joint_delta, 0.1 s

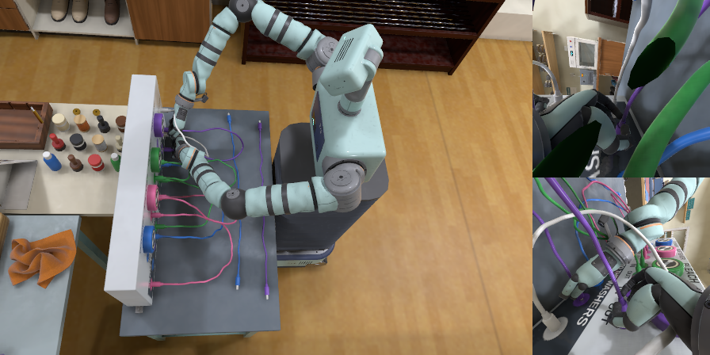R joints 104 50 -121 95 57 -1 2, 572 -98 163, 57 0 -82, 0 100 0, 5, tips 15 26 91, 15 52 92, 5 36 62. L joints 78 20 -95 66 48 -12 2, 573 -82 48, 57 -9 -81, 0 99 -11, 5, tips 14 -26 90, 15 -52 91, 6 -36 62. Torso joints 287. Base. Camera 413 653 1382, -13 -42 -90, -99 5 12

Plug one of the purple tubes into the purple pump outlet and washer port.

R500500499499500502500497t500502500i501495500m500500500 L500500499499500501500497t500499500i500504500m500500500 B500500500
